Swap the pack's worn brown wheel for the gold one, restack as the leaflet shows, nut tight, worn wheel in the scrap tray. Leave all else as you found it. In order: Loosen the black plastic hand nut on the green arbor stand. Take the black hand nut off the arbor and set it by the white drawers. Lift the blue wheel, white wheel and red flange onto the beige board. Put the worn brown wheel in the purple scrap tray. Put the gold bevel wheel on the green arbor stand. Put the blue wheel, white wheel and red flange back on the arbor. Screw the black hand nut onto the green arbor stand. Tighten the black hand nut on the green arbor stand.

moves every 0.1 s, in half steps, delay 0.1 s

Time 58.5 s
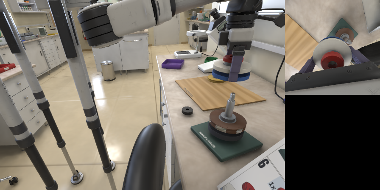C528 R565546366500600500466500406099e479504350

R530504607e551500519
R527520601e548510519
R525536592e546518519
R522554579e539524517
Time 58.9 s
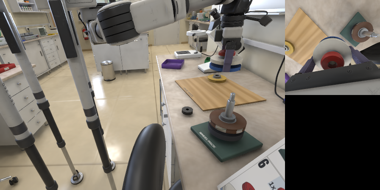C528 R571549387500600500466500406099e489506354

R518564564e536528517
R514574549e527534513
R509578537e519538507
R507580529e511542506
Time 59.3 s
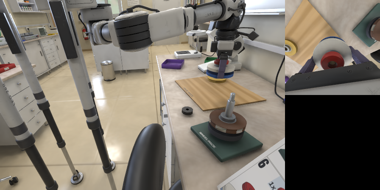C528 R575564399500600500466500406099e495513357

R506578519e507540505
R503580513e504542505
R502578509e505540506
R502566506e501532504
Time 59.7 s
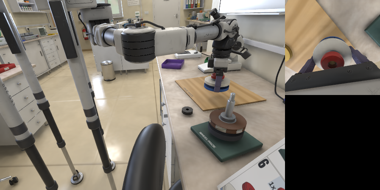C528 R576581403500600500466500406099e497521358

R500554503e501528504
R500538500e500520503
R499526498e498514501
R500516500e497508500
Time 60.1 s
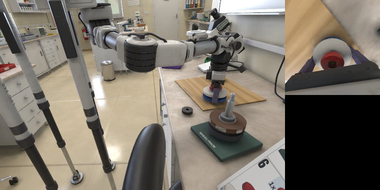C528 R576592404500600500466500406099e497526359

Re497506500
hold
hold
hold
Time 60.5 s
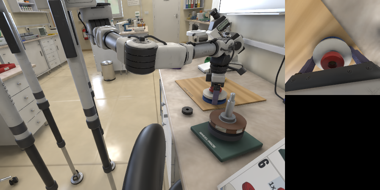C528 R576593403500600500466500406099e497527359

R500504500500500500511
R500500500
hold
hold
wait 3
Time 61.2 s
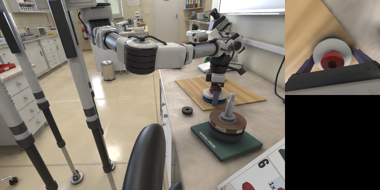C528 R576593403500600500466500406110e497527359

R500496500
R500476500
R500450500e498472494
R499426498e500458494
R499414498e502452496
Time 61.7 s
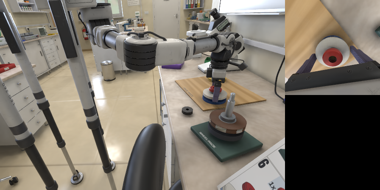C528 R576584403500600500466500406110e497522359

R497406497e499454496
R496404493e496454495
R494404481
R492406470
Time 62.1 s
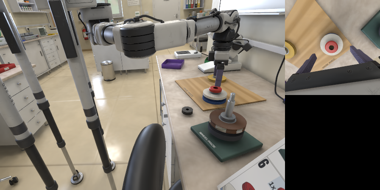C528 R575565402500600500466500406110e496513358

R488414452e473456487
R483422438e466456485
R477438419e457466482
R474454406e449480478
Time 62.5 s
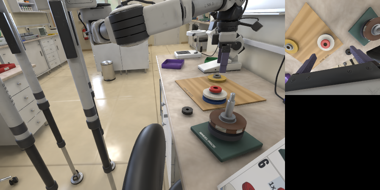C528 R572549390500600500466500406110e489505354

R472474395e449492478
R470488390e448498479
R469498389e446504481
R468500387500500500500e451502484
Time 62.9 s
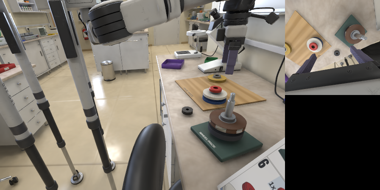C528 R566545368500600500466500406110e479504350

R469504389e457502487
R470508393
R476520418
R484532445
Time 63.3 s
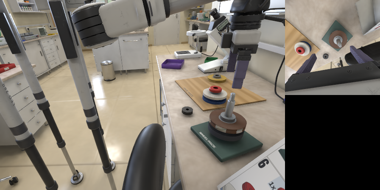C528 R560547347500600501466501406110e471505348

R493526474
hold
hold
R501500502
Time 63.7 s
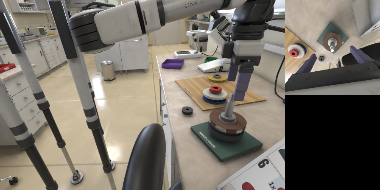C528 R559550344500600500466500406110e470507347

hold
hold
R500524500500500500460
R500550500500500500460
R500568500500500500460e497532497
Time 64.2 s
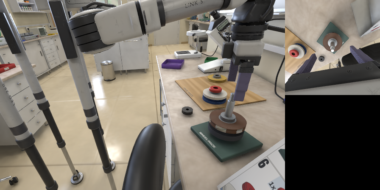C528 R560553344500600500466500406110e470510347

R500570500e495528497
R500568500500500500461
R500566500
R502550499
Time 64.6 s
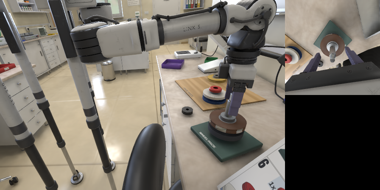C528 R560567344500600500466500406070e469516347

R500538500
R500520500
hold
hold
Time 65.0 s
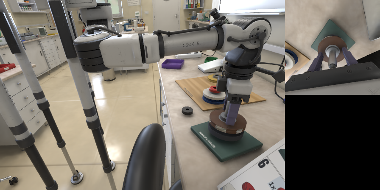C528 R560574344500600500466500406062e469519347

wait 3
R500500500500500500460
R500500500500500500460
R500500500500500500460
hold
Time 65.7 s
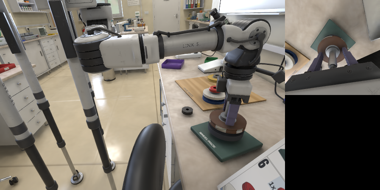C528 R560574344500600500466500406050e469519347

R500500500500500500460
R500500500500500500461
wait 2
R500486500
R500462500
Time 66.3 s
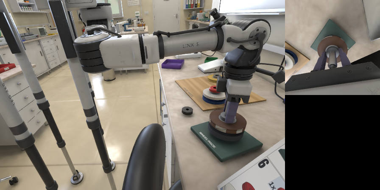C528 R560574344500600500466500406039e469519347

R500436500e502462499
R500420500
R500416500
R500416500
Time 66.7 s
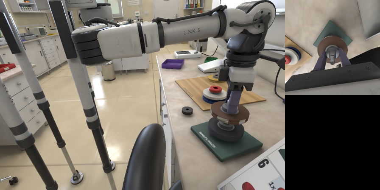C528 R560561344500600500466500406039e470512347

R500420503e508458503
R499420508e504456505
R499432533e504462505
R497456569e503478503
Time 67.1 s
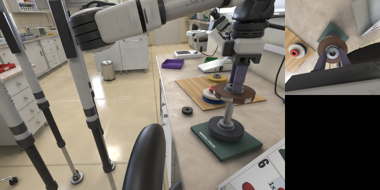C528 R560545345500600500466500406039e471504348

R498478600e504492502
R497496615e504494502
R495504619e508470506
R496506620e516466510
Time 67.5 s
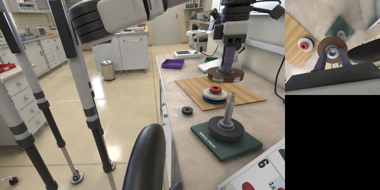C528 R559542365500600500466500406039e472501349

R495504622e522476510
R496506620e533492511
R496506620e540496513
R498506622e546494516
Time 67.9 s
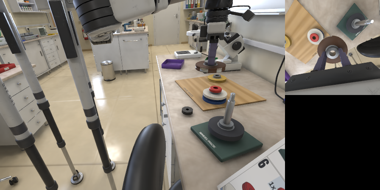C528 R558543389500600500466500406039e478497351

R495506622e554490522
R495506622e556488525
R496504620e566490533
R496506620e566488536
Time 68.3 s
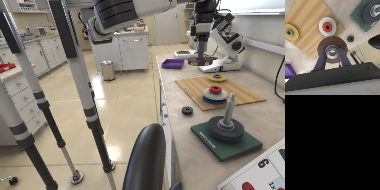C528 R557545414500600500466500406039e490495356

R496504620e571492542
R496504620e573488550
R496504620e575486559
R496506620e574488563
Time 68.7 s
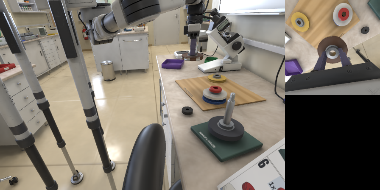C528 R556546438500600500466500406039e505493366

R495506622e573492569
R495504619e576510575
R496504620e573510580
R496504620e568508587
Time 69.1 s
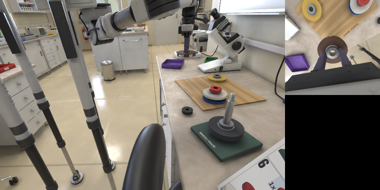C528 R555548463500600500466500406039e520494382

R496506620e560498593
R495504619e553496597
R495504619e547494602
R495504622e541498605
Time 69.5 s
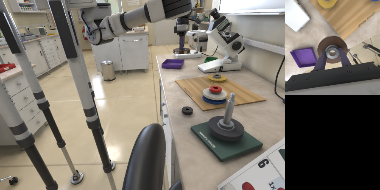C528 R554550487500600500466499406039e532493402

R495506622e535502607
R496504620e528504611
R495506619e521506612
R495508619e514508613
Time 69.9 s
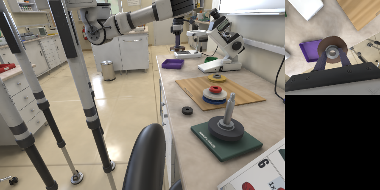C528 R553551511500600499466499406039e538494425

R495520610e508516607
R498536600e502522594
R499554581e500532579
R499570559e500542558
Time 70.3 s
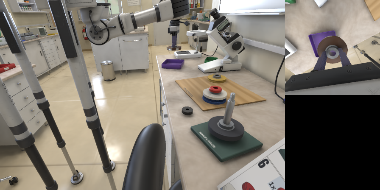C528 R552557533500600500466500406039e539498446

R500576537e501540534
R500572518e502536520
R501552507e501524507
R500526500
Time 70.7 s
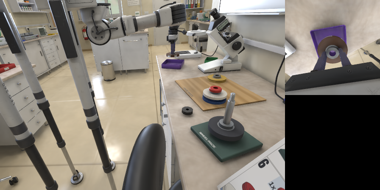C528 R551572541500600500466500406039e539506451

hold
hold
hold
R502516506
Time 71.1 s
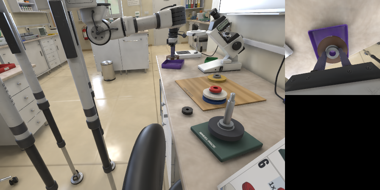C528 R551574541500600500466500406039e539506451

R505536512
R504552510
R502552506
R500542500
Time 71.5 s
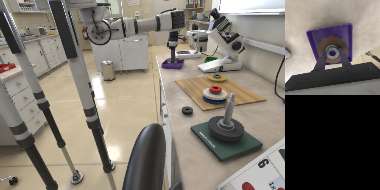C528 R552583542500600500466500406039e539512453

R500530500e500512500
R500522500e500504500
R500518500
R500510500
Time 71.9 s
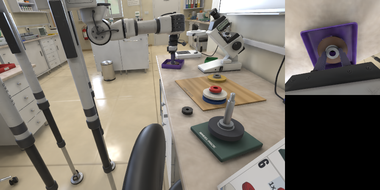C528 R552589542500600500466500406039e538514454

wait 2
R500502500500500500523
R500496500
R502474499
R500446497
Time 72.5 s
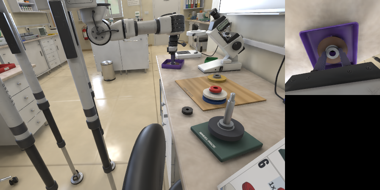C528 R552589542500600500466500406050e538514454

R501422489e501456480
R500414476e502448469
R503418452
R505434429
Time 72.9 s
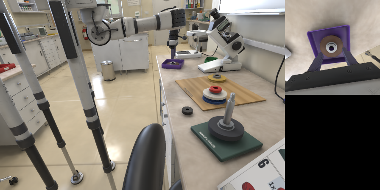C528 R552573539500600500466500406062e539505448

R506458407500500500500
R506476394e498478395
R508492387e493484392
R508498384e487490394
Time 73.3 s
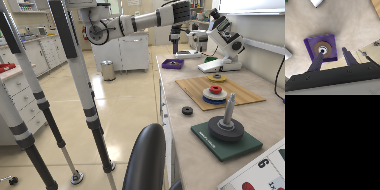C528 R554565520501600500466501406062e539500427

R511502384e482498394
R516500385e474496395
R523500387e470498402
R529500387e466498410
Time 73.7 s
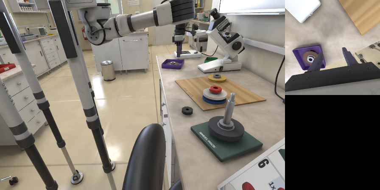C528 R556565497501600501466501406062e534499406

R538502392e466504418
R552500399e469504434
R567500410e475508450
R581500419e484506469
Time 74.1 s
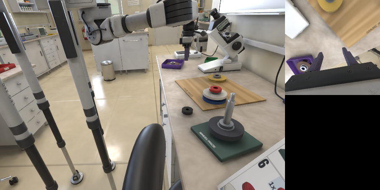C528 R565565475500600501466501406062e528500391

R592502432e496504493
R600502444
R606502457
R604506467
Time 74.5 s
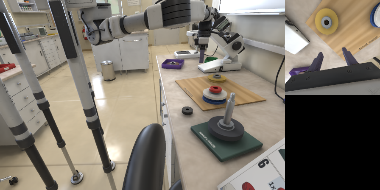C528 R584565462500600501466500406062e528503392

R589530478
R569556488e520528538
R541568496
R520562498
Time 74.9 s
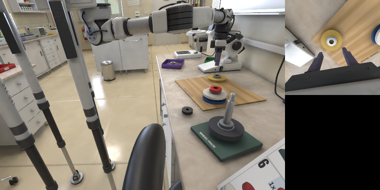C528 R601573458500600500466500406062e533508399

R506538500
R501516502
hold
hold
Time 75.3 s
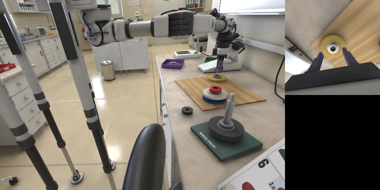C528 R602579458500600500466500406062e533511400

hold
R497520500
R495540497
R496546498
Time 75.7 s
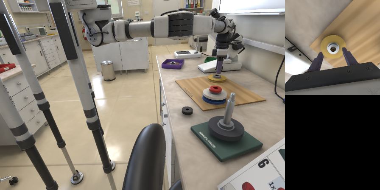C528 R602583458500600500466500406062e533513399

R499534498
R500518500
hold
hold
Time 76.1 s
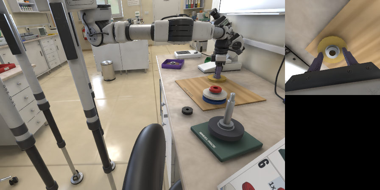C528 R602588457500600500466500406062e533516399

hold
R500500500500500500460
R500500500500500500460
R500500500500500500460
hold
R500500500500500500460
R500500500500500500460
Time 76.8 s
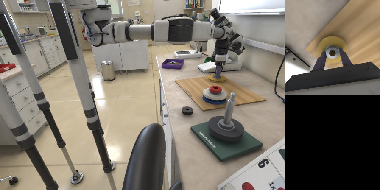C528 R602588457500600500466500406040e533516399

R500500500500500500490
R500500500500500500490
R500490500500500500490
R500472500
R500450500
R499436498e497460497
